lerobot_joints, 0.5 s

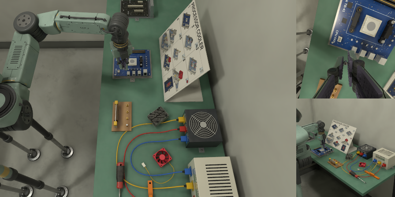R joints -92 100 80 103 -103 -97 58, 605 308 905, 0 -1 -100, 94 33 -1, 8. Torso joints 612. Camera 668 -338 1745, 5 48 -87, 100 -4 3
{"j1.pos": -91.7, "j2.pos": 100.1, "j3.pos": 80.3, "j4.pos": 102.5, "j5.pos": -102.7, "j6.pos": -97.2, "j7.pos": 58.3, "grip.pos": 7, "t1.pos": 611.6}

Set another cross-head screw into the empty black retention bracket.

{"j1.pos": -93.0, "j2.pos": 97.1, "j3.pos": 85.1, "j4.pos": 87.9, "j5.pos": -97.1, "j6.pos": -95.0, "j7.pos": 65.6, "grip.pos": 6, "t1.pos": 610.8}
